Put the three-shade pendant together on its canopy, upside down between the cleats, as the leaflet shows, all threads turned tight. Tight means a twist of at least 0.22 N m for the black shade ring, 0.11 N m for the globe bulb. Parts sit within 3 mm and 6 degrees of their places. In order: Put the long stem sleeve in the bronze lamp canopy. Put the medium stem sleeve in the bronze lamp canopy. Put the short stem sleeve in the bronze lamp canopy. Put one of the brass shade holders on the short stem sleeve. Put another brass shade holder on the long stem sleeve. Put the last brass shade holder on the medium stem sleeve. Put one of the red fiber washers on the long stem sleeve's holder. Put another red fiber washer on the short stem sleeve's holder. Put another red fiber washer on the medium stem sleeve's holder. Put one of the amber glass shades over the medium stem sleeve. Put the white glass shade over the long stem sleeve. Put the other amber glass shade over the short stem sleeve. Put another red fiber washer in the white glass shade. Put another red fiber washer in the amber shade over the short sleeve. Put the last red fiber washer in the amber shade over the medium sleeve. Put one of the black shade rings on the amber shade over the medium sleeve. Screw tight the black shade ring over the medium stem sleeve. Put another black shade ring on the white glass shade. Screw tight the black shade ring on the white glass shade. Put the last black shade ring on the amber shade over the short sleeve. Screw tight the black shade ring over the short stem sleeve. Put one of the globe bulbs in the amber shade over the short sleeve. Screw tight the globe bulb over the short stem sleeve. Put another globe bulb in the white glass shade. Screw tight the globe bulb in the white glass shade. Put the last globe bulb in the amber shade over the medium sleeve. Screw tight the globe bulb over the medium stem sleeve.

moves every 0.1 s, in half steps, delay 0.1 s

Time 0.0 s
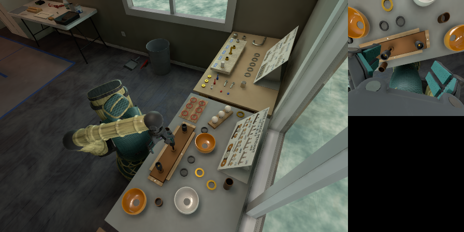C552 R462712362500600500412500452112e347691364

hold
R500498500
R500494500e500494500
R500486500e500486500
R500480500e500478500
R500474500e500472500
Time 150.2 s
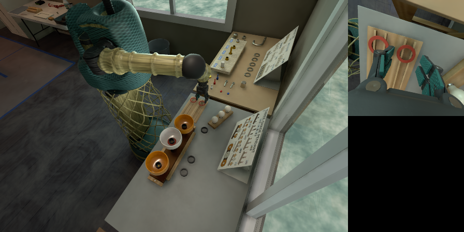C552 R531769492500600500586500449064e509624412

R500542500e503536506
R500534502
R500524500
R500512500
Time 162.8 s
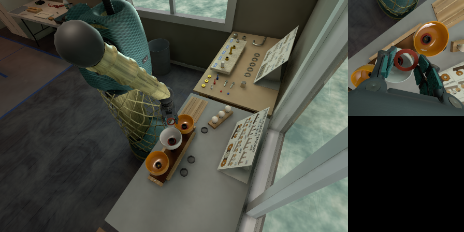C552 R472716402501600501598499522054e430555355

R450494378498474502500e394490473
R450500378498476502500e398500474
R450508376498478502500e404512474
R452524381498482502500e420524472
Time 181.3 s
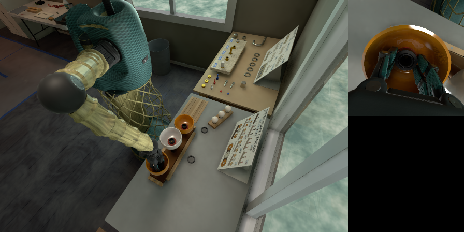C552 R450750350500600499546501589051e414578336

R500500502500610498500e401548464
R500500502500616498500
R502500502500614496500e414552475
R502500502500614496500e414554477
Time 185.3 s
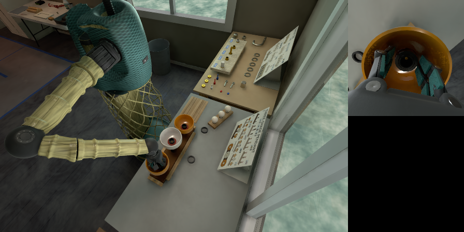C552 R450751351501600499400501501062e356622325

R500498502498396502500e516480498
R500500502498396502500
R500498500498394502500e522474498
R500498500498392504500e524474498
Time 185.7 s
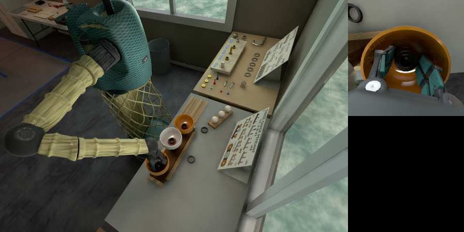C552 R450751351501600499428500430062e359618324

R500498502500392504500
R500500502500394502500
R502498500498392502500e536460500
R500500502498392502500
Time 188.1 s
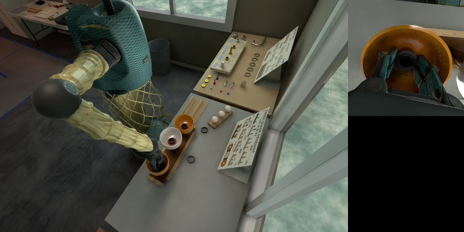C552 R450751350500600498573501568052e409581333

R500498502502616496500
R502498502500616496500e410554475
R502498502500614496500
R502498502501612494500e417556484
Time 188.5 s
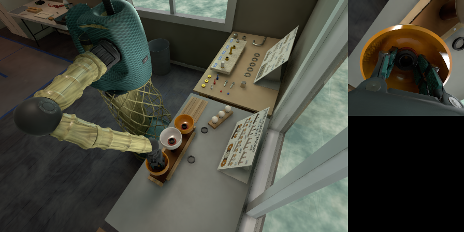C552 R450751350499600498599501490051e391592327

R502498502501610494500
R502498502501608494500e427554491
R504498502501608494500e428556493
R504498502499610494500
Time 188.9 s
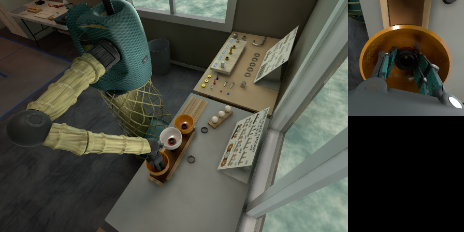C552 R450751350499600499561500420051e377602325

R504498502499608494500e444550498
R504498500499608494500
R504498500498610496500e458542500
R504498500498608496500
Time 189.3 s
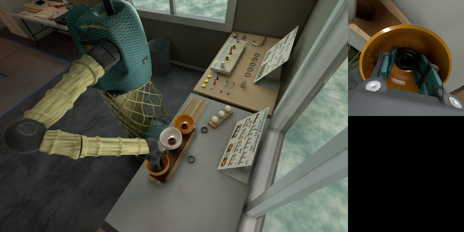C552 R450751351500600500484500401051e366612324

R504498500498604496500e470534503
R504498498498602496500
R504498498498604496500
R504498498500604496500
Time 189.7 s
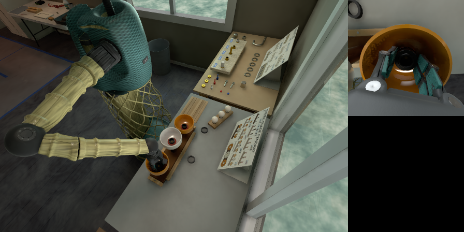C552 R450751351500600499419499442051e360619324

R504498498500604496500
R502498498500604496500e474526503
R502498498500604496500
R502498498501604494500
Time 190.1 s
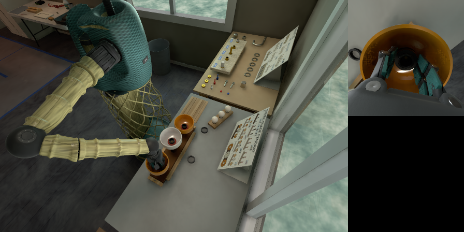C552 R450751351499600499401499515051e358622324

R502498498499604494500
R500498498499604494500
R500498498498580496500
R500498498496540496500
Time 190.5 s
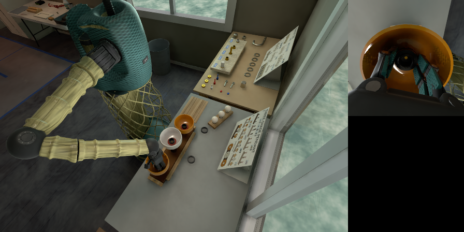C552 R450751351499600500438499579051e356624325

hold
R500498498496500498500
hold
hold
R500500502500500500500
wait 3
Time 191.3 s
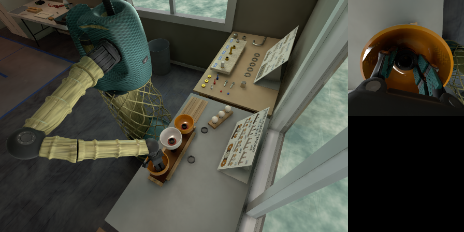C552 R450752351500600500447499585051e355625325

R500498502500500500500
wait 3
R500498502500500500511
hold
hold
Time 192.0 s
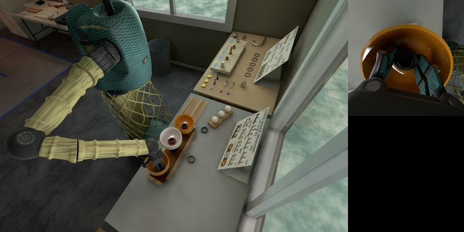C552 R450751351500600501447499585062e355625325

R502500500
R502500500498488500500
R500498500496450500500
R498498500496414500500
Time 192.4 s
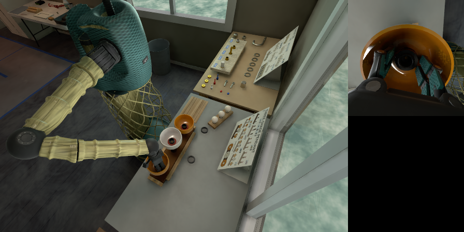C552 R450752351500600500441500580063e356625325

R498498500496400500500
R500500500498398502500e506490499
R502500500498396502500
R500500502500396502500
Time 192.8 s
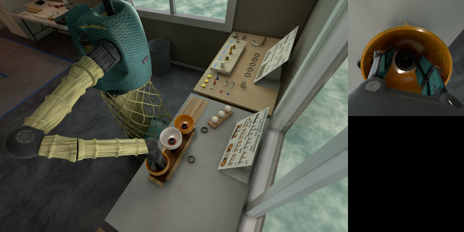C552 R450751351501600498402501519063e356623325

R500498502500396504500
R502498502498394504500e522474496
R502498502498392502500
R500500502498394502500
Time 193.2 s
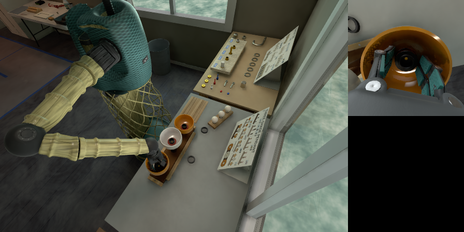C552 R450751351501600498417500444063e360618324

R500498500498394502500
R500498500498392504500e536460500
R502498502498390504500
R500500502500392504500e546458503
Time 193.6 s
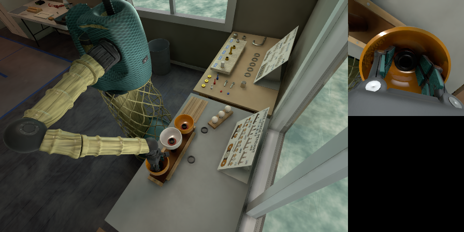C552 R450751351501600498483498401063e367611324

R500498502500394504500
R500498500498392502500e554452507
R502498502498390502500e561452510
R502500502498388504500e565450511
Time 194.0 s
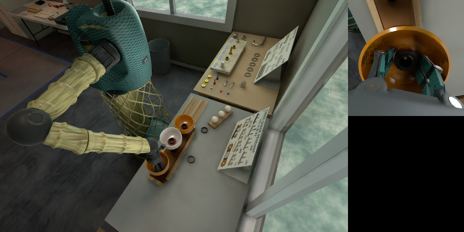C552 R450752351501600498559498420063e378601325

R500498502500386504500e573448515
R500498502500384504500
R500498502498384502500e586448525
R502498502498382502500e594450529
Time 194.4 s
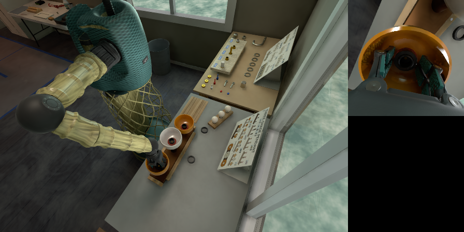C552 R450751351501600498600499492063e394590328

R500500502500382504500e605450537
R500500500500388504500
R502498500498412502500
R502498502498438502500
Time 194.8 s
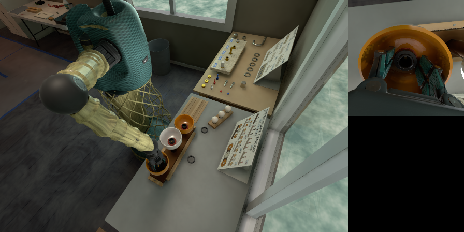C552 R450751351501600498572501569063e415579336

R498500502500470500500
R500500500500492500483
R500500500500500500500
hold
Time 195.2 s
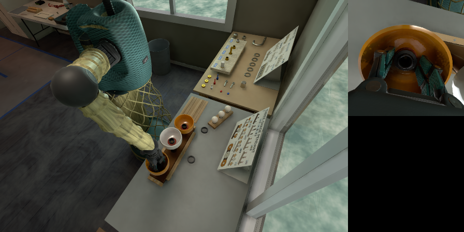C552 R450752351501600498557501582058e423577340

R502498504
R502498504500514500500
R502498504502558498500
R502498504502598496490
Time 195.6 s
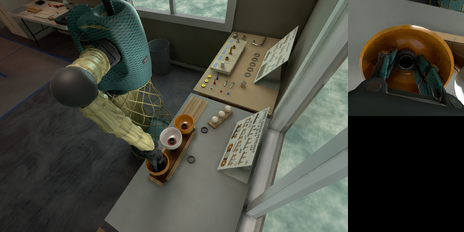C552 R450752350500600498564501577052e423577339

R502498502502614496500e378550452
R502498502503616494500
R504498502503616494500e387558465
R504498502501616492500e389560469
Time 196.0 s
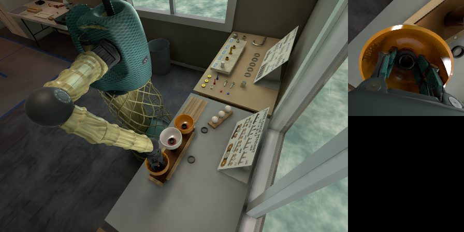C552 R450752350499600498600501505051e403585331

R504498502501616492500
R504498502501616492500e407560481
R504498502499614492500e409562485
R504498502499612494500e423562490
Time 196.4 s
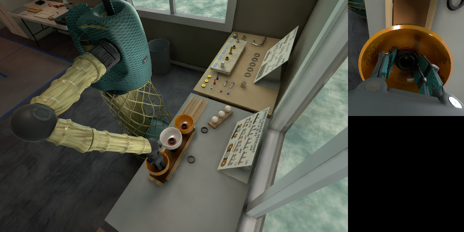C552 R450752351499600499569500428051e384597326

R504498502499610494500
R504498500499610494500e438552496
R504498500498610496500e444550496
R504498500498610496500
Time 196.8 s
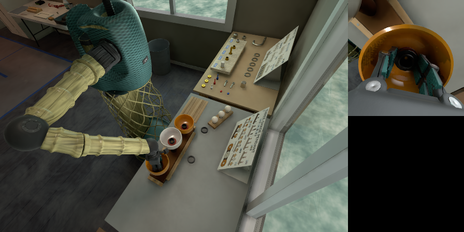C552 R450752351500600499495499400051e370608324

R504498500498610496500e460542500
R504498498498606496500
R504498498500606496500
R504498498500606496500e466534503
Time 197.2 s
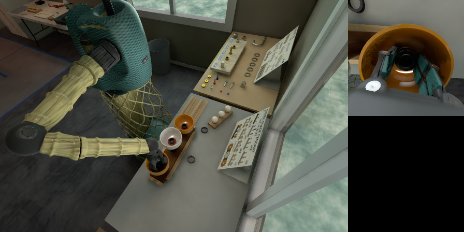C552 R450752351500600498425499434051e363616324

R502498498501600494500
R502498498501590494500
R502498498499574494500
R502498498498552496500
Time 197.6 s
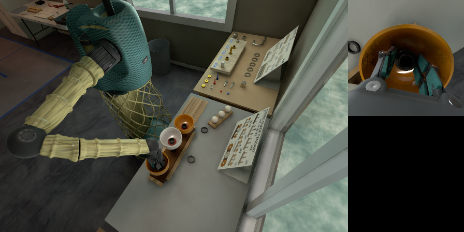C552 R450752351499600499400499497051e359621324

R502498498500534496500
R500498498
hold
R500498500498502500500
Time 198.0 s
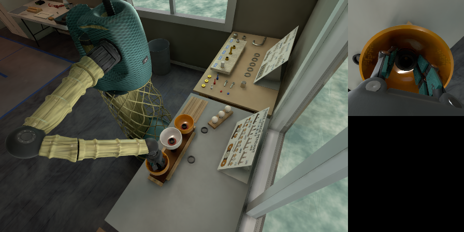C552 R450752351501600499401501517051e357622324

hold
hold
R500498500502530500500
R500498500502556500500
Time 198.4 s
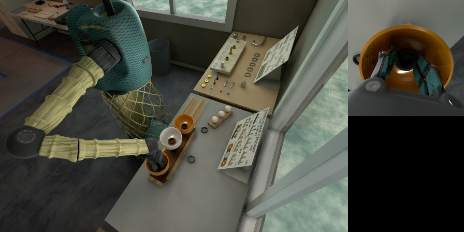C552 R450752351500600499402501519051e357623324

R502498502502560500500
R502498502500554498500
R502498502500548498500
R500498500500540498500
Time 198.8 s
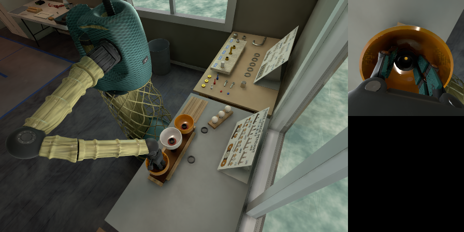C552 R450752351500600499416500554051e357623325

R500498500500526500500
R502498502500516500500
hold
hold
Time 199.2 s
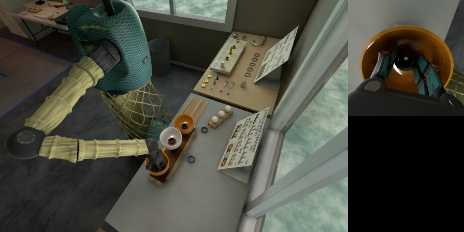C552 R450752351500600499422500563051e356624325

R502498502500510500511
hold
hold
R500500502
